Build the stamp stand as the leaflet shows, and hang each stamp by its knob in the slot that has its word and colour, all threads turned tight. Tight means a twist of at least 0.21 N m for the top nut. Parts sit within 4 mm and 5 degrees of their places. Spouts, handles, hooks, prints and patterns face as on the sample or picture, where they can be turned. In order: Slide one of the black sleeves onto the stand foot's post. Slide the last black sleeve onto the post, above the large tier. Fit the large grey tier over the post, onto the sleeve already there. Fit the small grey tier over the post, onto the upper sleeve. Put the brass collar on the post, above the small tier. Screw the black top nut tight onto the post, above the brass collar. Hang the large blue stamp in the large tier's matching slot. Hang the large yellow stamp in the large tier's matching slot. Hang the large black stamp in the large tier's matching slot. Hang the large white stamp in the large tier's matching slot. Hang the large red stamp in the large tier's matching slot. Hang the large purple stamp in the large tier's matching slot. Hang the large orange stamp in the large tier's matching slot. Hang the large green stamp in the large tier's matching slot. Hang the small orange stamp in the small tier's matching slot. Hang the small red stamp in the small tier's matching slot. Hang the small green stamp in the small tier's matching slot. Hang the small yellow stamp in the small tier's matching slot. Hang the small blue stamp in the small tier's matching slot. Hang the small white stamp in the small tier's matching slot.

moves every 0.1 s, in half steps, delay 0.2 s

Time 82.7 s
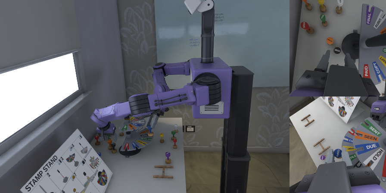C518 R497637525458577452424500565026e521581634 L440660543510588547598499481049e492579464

R435582456500616503500e510586322
R441570485500590503500e526572377
R453552502500562503500e526552427
R473530509502532501500
R487514508
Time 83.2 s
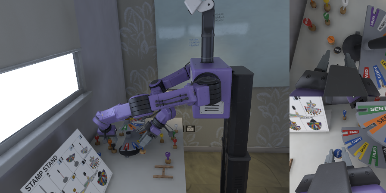C518 R483653509435576503504500600026e516602590 L440661542507587549599500486049e492579462

hold
R499502502500500500500
hold
hold
hold
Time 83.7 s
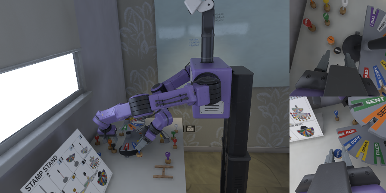C518 R481655510435575509514500599026e517604588 L441661542507587549599500486049e492579462

hold
hold
R493500520
R485502539
R478508556
R478514556e498498549
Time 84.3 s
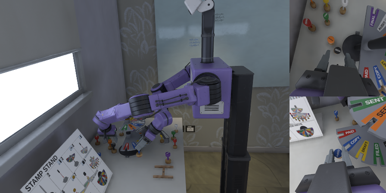C518 R480656511435575509514500599026e517603589 L441661542507587549599500486049e492579462

R485516539e502504537
R491512521
hold
R500504500500500500523
hold
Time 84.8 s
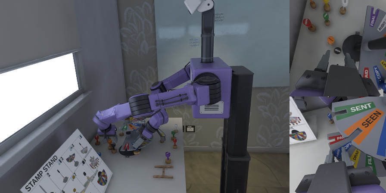C518 R476658520435575509514500599026e517603598 L441661543507587549599500486049e492579462

hold
hold
R503498500
R511488498
R522472497
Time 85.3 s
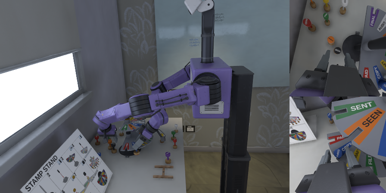C518 R476658520435575509514500599049e517603598 L441661542507587549599500486049e492579462

R545444494
R562418494500500497500e497494500
R567398501499498494500e495490506
R556394515500496490500e493482520
R531402546500492487500e493474552
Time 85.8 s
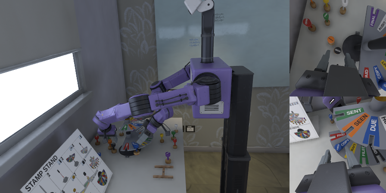C518 R485648519435576508513500599049e516602598 L440661542507587549599500486049e492579462

R505416579500488483500e499470587
R484434611499486482500e515476619
R472446629500486483500e532482637
R462460639500486487500e551490641
R452472639501488488500e562494633
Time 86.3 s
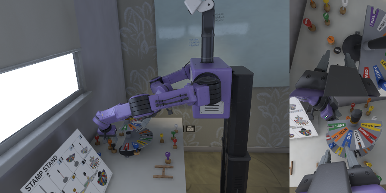C518 R488628536445583502504500600049e517597617 L440661542507587549599500486049e492579462

R439488637502492491500e570498616
R425500632500496493500e570500596
R411514624501502496500e560500573
R401524613500504497500e548506549
R394538603501508498500e532510527
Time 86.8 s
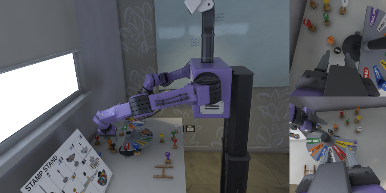C518 R474626565451587499498501600049e532596642 L441661542507587549599500486049e492579462

R392550596500510500500e520514513
R391562588502512501500e508518499
R393572582500512503500e498520489
R397582573500512503500e491522478
R404594567499512502500e486524472
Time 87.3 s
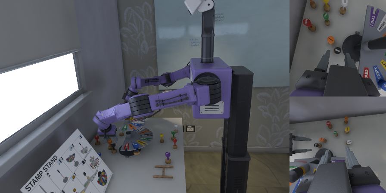C518 R453635584452587502504500600049e536598645 L441661542507587549599500486049e492579462

R412600559500510500500e482524464
R426600552500510500500e480524460
R447582537e484520465
R466558525502504501500
R484530511502502501500
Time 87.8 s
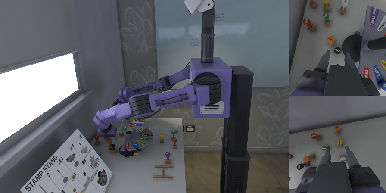C518 R434655599452588506512501599049e533603639 L440661542507587549599500486049e492579462

hold
hold
hold
hold
hold
R500500500
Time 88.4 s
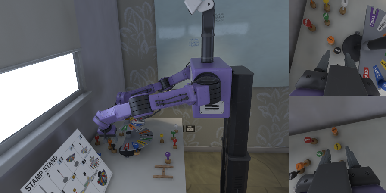C518 R431661601452587507514500599049e531605636 L441661542507587549599500486049e492579462

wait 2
R488520499
R477538500
R469554501
R469552501
R479536501
R490518500499500502460
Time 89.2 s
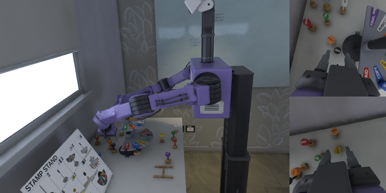C518 R427667601452588507514500599049e529606632 L441661542507587549599500486049e492579462

R497502500499500502460
R501500498500500500460
R501500498500500500490
R501496498500500500490e503506500
R500482500500500500490e504502505
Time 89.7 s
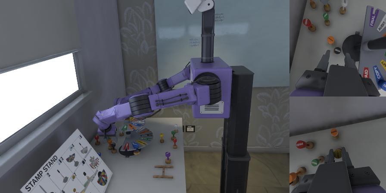C518 R425671601452587507514500599026e527606629 L441661542507587549599500486049e492579462

R503462500e503494512
R520430497500498500500e512484534
R542402494e525478554
R571386489e537472571
R595386484498496499500e544472574
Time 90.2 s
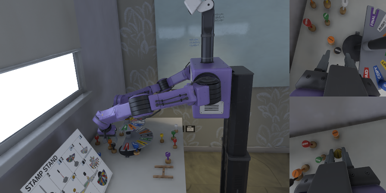C518 R427663601452587506513500599026e528606631 L440661542507587549599500486049e492579462

R611392476e548472569
R617398471e545472559
R616400463501498498500e535468547
R612402455501500498500e521464536
R606400443e503462520
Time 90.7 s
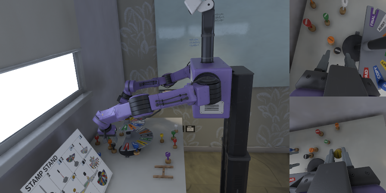C518 R448639596451587504511501599026e538600646 L441661543507587549599500486049e492579462

R602404432500504497500e484460505
R594410416500504497500e464460488
R591424400501506498500e443458466
R587448385501504498500e430458450
R587474375e424460435
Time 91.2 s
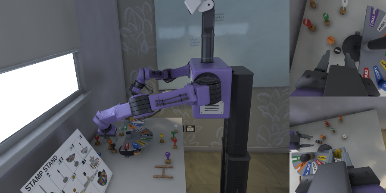C518 R470618582451587505513501599026e539592650 L441661543507587549599500486049e492579462

R586502370e424468422
R585522371500498500500e428478410
R581542373500494500500e435492400
R577556375498492499500e445508393
R569572379498490499500e458526390
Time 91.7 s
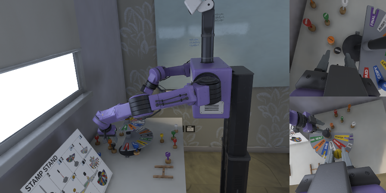C518 R490617552451587507514500599026e520583631 L441661542507587549599500486049e492579462

R560584385498490499500e471544393
R544602393498488499500e489568402
R525614401498488499500e506584416
R498622420497486500500e519588442
R474618442497486500500e525576467
